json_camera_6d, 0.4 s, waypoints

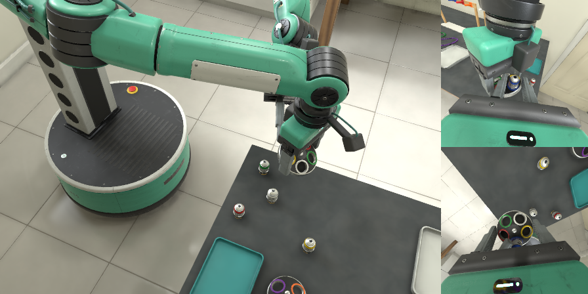R 154 15 787, -1 58 81, -71 56 -42, 80. L 136 -22 776, -7 97 -22, -100 -6 5, 32. Camera 1548, 0 -60 -80
{"right": {"position": [0.154, 0.015, 0.787], "rotation": [0.701, 0.587, -0.405, -0.713, 0.565, -0.415], "gripper": 0.080}, "left": {"position": [0.136, -0.022, 0.776], "rotation": [-0.036, -0.226, -0.973, -0.997, -0.058, 0.051], "gripper": 0.032}}

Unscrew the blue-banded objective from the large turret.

{"right": {"position": [0.151, 0.016, 0.785], "rotation": [0.597, 0.660, -0.456, -0.802, 0.482, -0.352], "gripper": 0.070}, "left": {"position": [0.135, -0.022, 0.776], "rotation": [-0.024, -0.224, -0.974, -0.999, -0.038, 0.034], "gripper": 0.015}}
